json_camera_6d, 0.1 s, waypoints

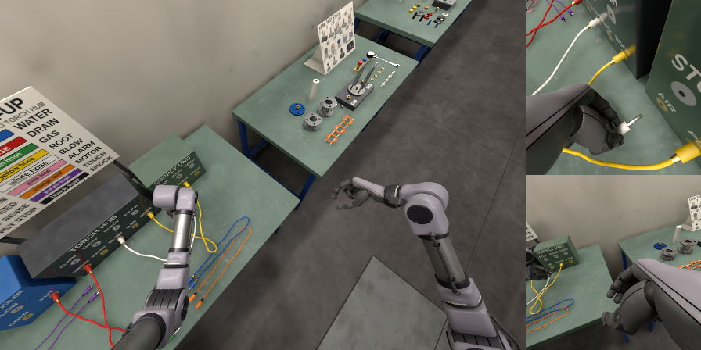R 244 84 622, -63 57 53, -26 -80 55, 23, tips 15 28 124, 22 66 125, 5 66 125, -11 40 66, -27 37 59. L -346 138 843, 23 -4 97, 58 -80 -17, 9, tips 15 -33 125, 21 -59 126, 5 -55 126, -12 -43 56, -28 -40 51. Base. Head 0 64. Camera 873, 0 -44 -90
{"right": {"position": [0.244, 0.084, 0.622], "rotation": [-0.729, -0.208, -0.652, -0.263, -0.795, 0.547], "gripper": 0.023, "thumb": [0.015, 0.028, 0.124], "index": [0.022, 0.066, 0.125], "middle": [0.005, 0.066, 0.125], "ring": [-0.011, 0.040, 0.066], "little": [-0.027, 0.037, 0.059]}, "left": {"position": [-0.346, 0.138, 0.843], "rotation": [-0.782, -0.601, 0.161, 0.579, -0.798, -0.166], "gripper": 0.009, "thumb": [0.015, -0.033, 0.125], "index": [0.021, -0.059, 0.126], "middle": [0.005, -0.055, 0.126], "ring": [-0.012, -0.043, 0.056], "little": [-0.028, -0.040, 0.051]}, "base": [0.000, 0.000, 0.000], "head": [0.000, 1.116]}

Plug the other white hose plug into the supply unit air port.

{"right": {"position": [0.245, 0.084, 0.621], "rotation": [-0.728, -0.211, -0.653, -0.260, -0.795, 0.548], "gripper": 0.022, "thumb": [0.015, 0.028, 0.124], "index": [0.022, 0.066, 0.125], "middle": [0.005, 0.067, 0.125], "ring": [-0.011, 0.040, 0.066], "little": [-0.027, 0.037, 0.059]}, "left": {"position": [-0.359, 0.131, 0.848], "rotation": [-0.741, -0.634, 0.223, 0.609, -0.774, -0.177], "gripper": 0.000, "thumb": [0.017, -0.051, 0.119], "index": [0.021, -0.050, 0.123], "middle": [0.005, -0.045, 0.121], "ring": [-0.012, -0.042, 0.056], "little": [-0.027, -0.040, 0.051]}, "base": [0.000, 0.000, 0.000], "head": [0.014, 1.115]}
